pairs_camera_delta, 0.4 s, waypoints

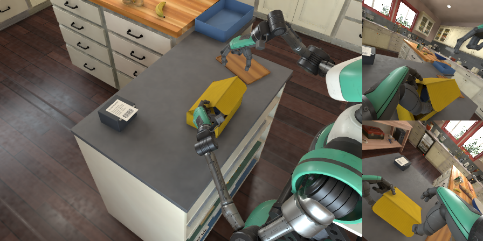R 206 -210 1137, 0 65 76, -90 -34 29, 70, tips 15 4 124, 24 89 125, 7 89 125, -10 40 66, -21 39 59. L 131 -47 1187, 59 -29 76, 71 63 -31, 42, tips 15 -8 124, 15 -85 125, 6 -44 74, -10 -40 66, -22 -39 60. Base. Camera 1871, 0 -65 -76

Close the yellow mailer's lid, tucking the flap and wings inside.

R: position x=+0 y=+0 z=+0 grip=-1 thumb thumb_x=+0 thumb_y=+0 thumb_z=+0 index index_x=+0 index_y=-1 index_z=+0 middle middle_x=+0 middle_y=-1 middle_z=+0 ring ring_x=+0 ring_y=+0 ring_z=+0 little little_x=+1 little_y=+0 little_z=+0 | L: position x=+2 y=-7 z=-9 rotation rx=-10.1 ry=+10.3 rz=-8.9 grip=+2 thumb thumb_x=+0 thumb_y=+1 thumb_z=+0 index index_x=+0 index_y=-1 index_z=+0 middle middle_x=+0 middle_y=+0 middle_z=+0 ring ring_x=+0 ring_y=+0 ring_z=+0 little little_x=+0 little_y=+0 little_z=+0 | base forward=+0 left=+0 turn_left=+0.0
